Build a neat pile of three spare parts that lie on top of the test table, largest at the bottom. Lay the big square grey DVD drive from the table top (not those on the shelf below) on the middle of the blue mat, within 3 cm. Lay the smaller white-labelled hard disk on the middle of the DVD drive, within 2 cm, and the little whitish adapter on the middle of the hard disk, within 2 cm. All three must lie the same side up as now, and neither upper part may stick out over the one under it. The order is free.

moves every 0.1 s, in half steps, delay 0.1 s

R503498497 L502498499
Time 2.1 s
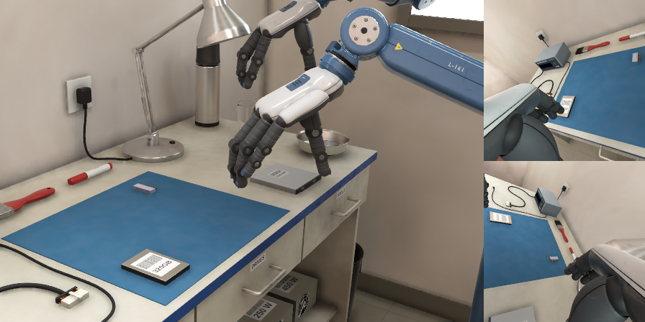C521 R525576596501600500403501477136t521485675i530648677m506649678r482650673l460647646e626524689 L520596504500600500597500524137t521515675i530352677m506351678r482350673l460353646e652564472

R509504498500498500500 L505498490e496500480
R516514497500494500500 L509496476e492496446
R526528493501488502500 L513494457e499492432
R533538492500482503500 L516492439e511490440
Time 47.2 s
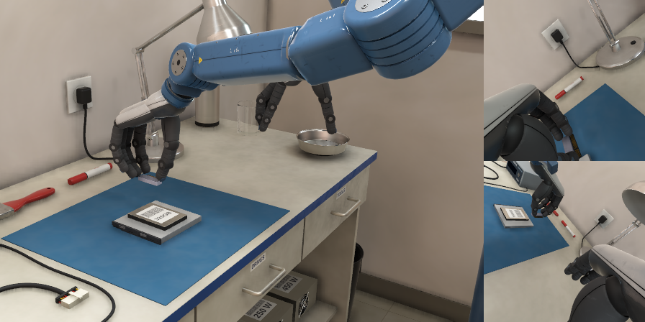C521 R537604597500600500400500507136t521485675i530649677m505649678r482650673l460647646e562495697 L455615549496600501584504446030t520460677i529411678m505407678r482415673l461412655e555524452

L523512426500502497500
L518520442
L513524457e503494482
L510524475e497496497
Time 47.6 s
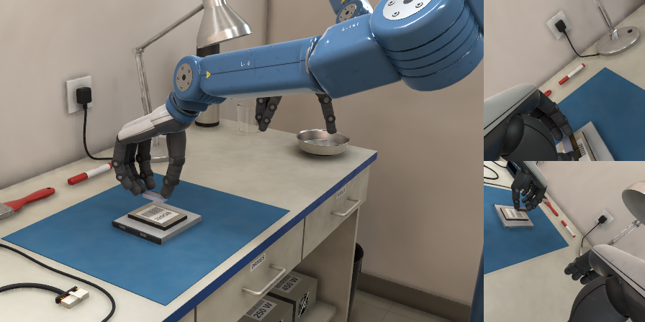C521 R537603597500600500400500507136t521485675i530649677m505649678r482650673l460647646e562495697 L460618534497600501583503444030t520460677i529411678m505407678r482415673l461412655e560524439

L504516489e495500507
L503508497e495502510
Le495500507
hold
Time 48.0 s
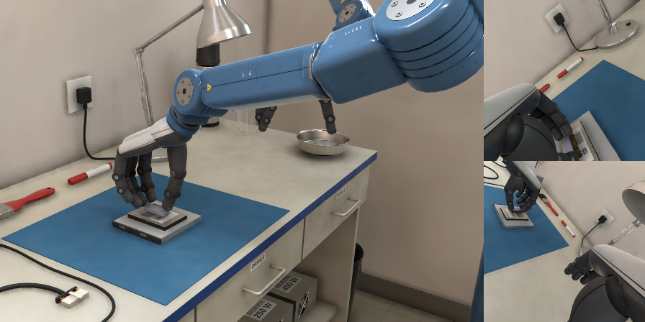C521 R537604597500600500400500507136t521485675i530649677m505649678r482650673l460647646e562495697 L461623530498600501583502444030t520460677i529411678m505407678r482415673l461412655e561524438

hold
L503498500
L501502502
L501504502500502500500
L501506502
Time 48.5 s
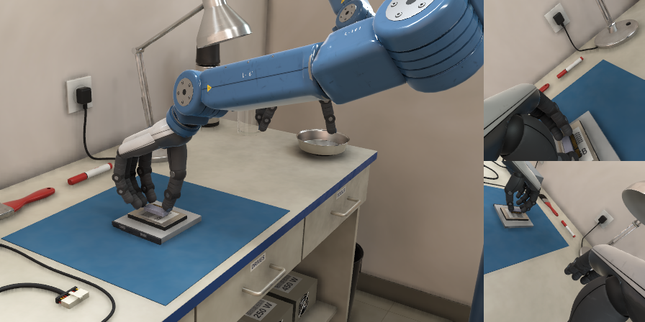C521 R537604597500600500400500507136t521485675i530649677m505649678r482650673l460647646e562495697 L461623531498600501583502444030t520460677i529411678m505407678r482415673l461412655e561524439

L500506500
L502506499
L503506497500500500500
L503496497
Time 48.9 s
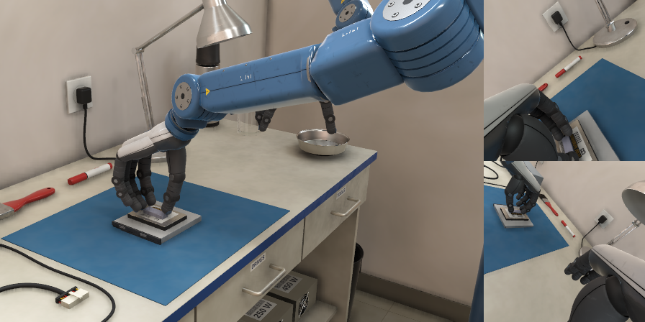C521 R537604597500600500400500507136t521485675i530649677m505649678r482650673l460647646e562495697 L460625531498600501583502444030t520460677i529411678m505407678r482415673l461412655e560524440

hold
L502498499
hold
hold
hold
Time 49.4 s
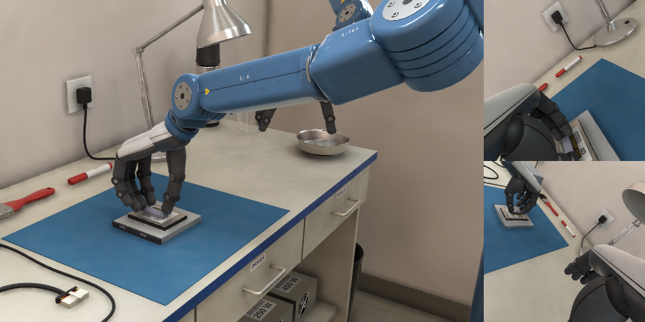C521 R537604597500600500400500507136t521485675i530649677m505649678r482650673l460647646e562495697 L460625531498600501583502444030t520460677i529411678m505407678r482415673l461412655e560524440

hold
Lt501496499i500498500m500499500r499493501l500492502
Lt501514500i500481501m500484500r499476501l499481502
Lt501527500i500475501m500476500r500470500l500472501
Lt500530500i500473500r501479499l499474499
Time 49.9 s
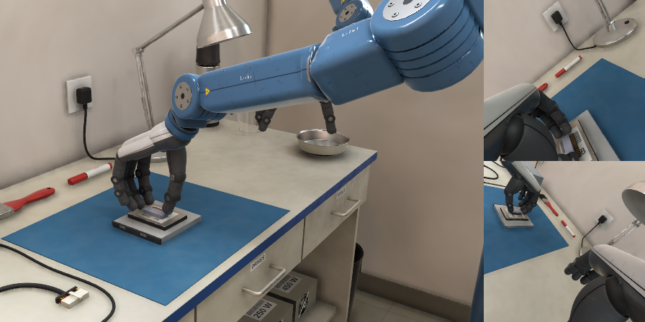C521 R537604597500600500400500507136t521485675i530649677m505649678r482650673l460647646e562495697 L460625531498600501583502444048t521467676i529399679m505397678r481398674l460397657e560524440

Lt500517500m500486499r501485499l502484498
Lt500506500r500492499l501492498
Ll501497499
Lt500499500
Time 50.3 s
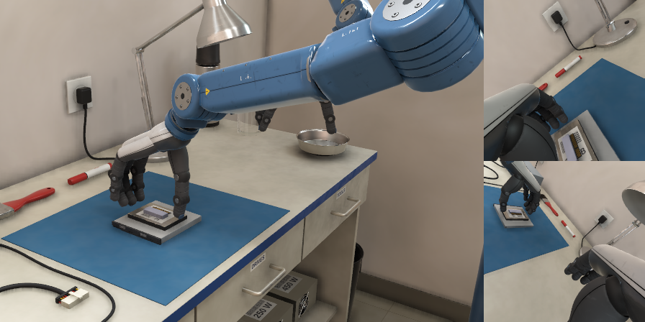C521 R537604597500600500400500507136t521485675i530649677m505649678r482650673l460647646e562495697 L460625531498600501582502444091t521490677i530378678m505379678r482378673l461376656e560524440

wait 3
L503496500
L503494500
L504490499
L503480497
L503466497
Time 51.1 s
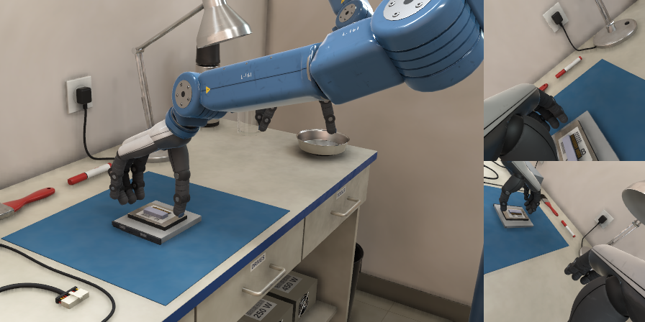C521 R537604597500600500400500507136t521485675i530649677m505649678r482650673l460647646e562495697 L460624531498600501583502444090t521489677i530378678m505378678r482377673l461374655e560524440

L507450496499500498500
L516434497
L530422492
L549420486e509474447
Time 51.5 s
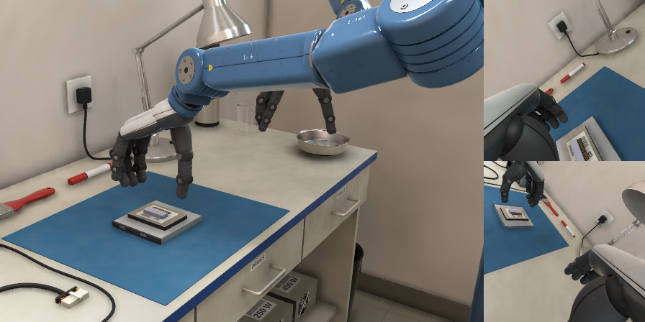C521 R537604597500600500400500507136t521485675i530649677m505649678r482650673l460647646e562495697 L462614530498600501583502444090t521489677i530378678m505378678r482377673l461374655e560521434

L561430481
L564442482499500496500
L559460483
L549470486499502496500
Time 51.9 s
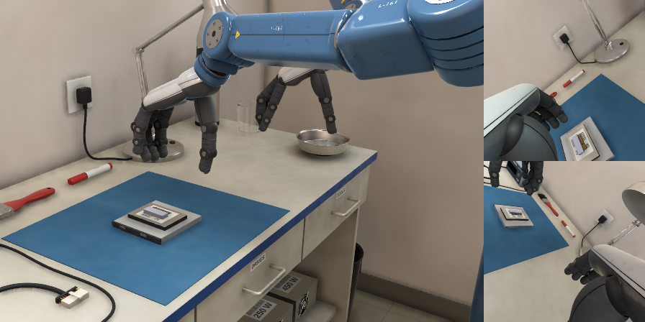C521 R537603597500600500400500507136t521485675i530649677m505649678r482650673l460647646e562495697 L475597527498600500583502444090t521489677i530378678m505378678r482377672l461374655e566518422

L539482490
L527488495
L514494495
L506496498500500497500
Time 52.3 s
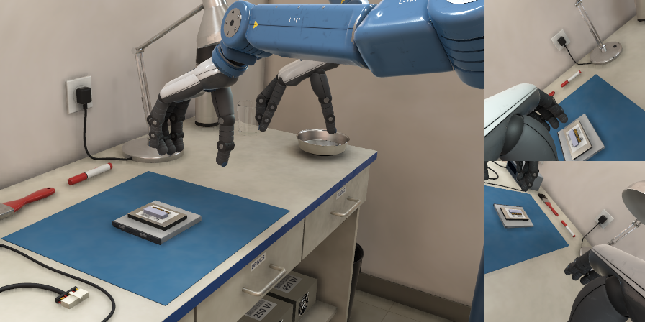C521 R537604597500600500400500507136t521485675i530649677m505649678r482650673l460647646e562495697 L482594525499600500583501444090t521489677i530378678m505378678r482377672l461374655e570517416

hold
hold
hold
hold
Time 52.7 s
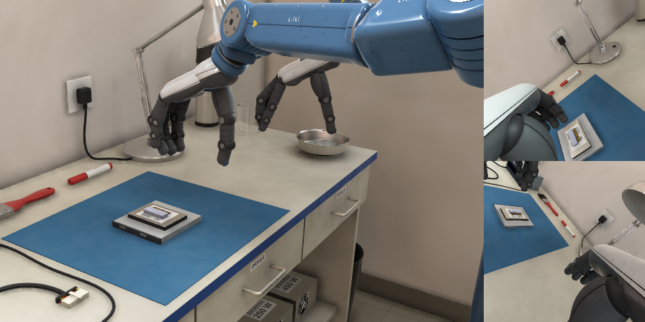C521 R537604597500600500400500507136t521485675i530649677m505649678r482650673l460647646e562495697 L482594525500600500583500444090t521489677i530378678m505377678r482377672l461374655e569517416

hold
hold
hold
hold
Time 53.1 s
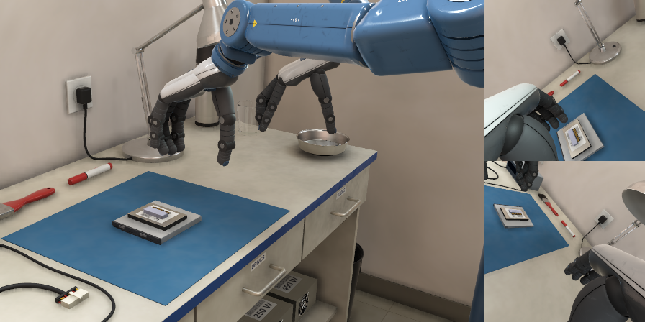C521 R537604597500600500400500507136t521485675i530649677m505649678r482650673l460647646e562495697 L482594525500600500583500444090t521489677i530378678m505378678r482377672l461374655e569517416

hold
hold
hold
hold
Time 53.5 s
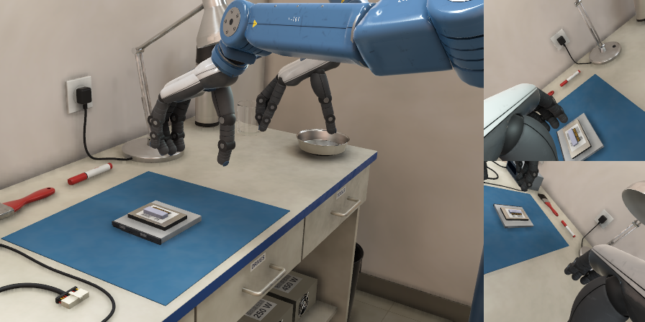C521 R537604597500600500400500507136t521485675i530649677m505649678r482650673l460647646e562495697 L482594525500600500583500444090t521489677i530378678m505378678r482377672l461374655e569517416

done
